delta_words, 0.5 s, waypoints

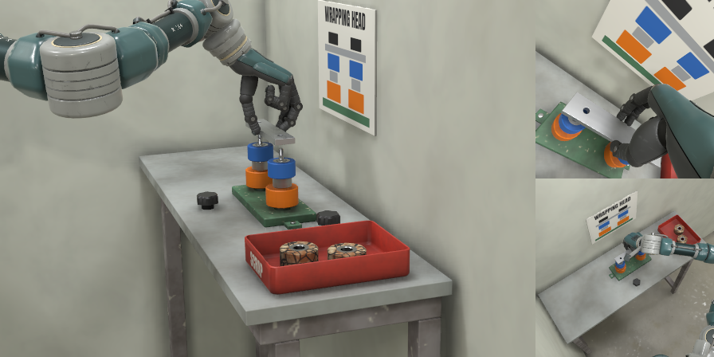R -5 310 1473, 2 100 0, 96 -2 29, 29, tips 15 23 124, 23 67 125, 7 67 125, -10 42 56, -22 42 51. Base. Camera 455, -1 26 96, 100 3 0

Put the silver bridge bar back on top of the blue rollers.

R right 3 down 2 away 3 tipaway 0 close 14t502521495i499489497m499490496r500500500l501499500 B500500500
